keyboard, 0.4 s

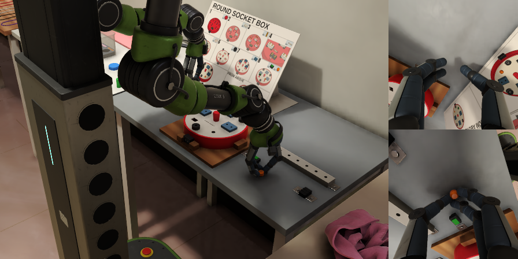R 196 815 1044, -3 100 -1, -98 -3 -17, 2, tips 0 -11 144, 12 15 146, -12 0 144. L 0 767 1500, -11 98 -18, 50 21 84, 26, tips 0 22 145, 12 -21 147, -12 -21 147. Base. Camera 836, 0 55 84, 100 -1 0

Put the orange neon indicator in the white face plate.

R> a16 r24 w17 q7 j1 x2
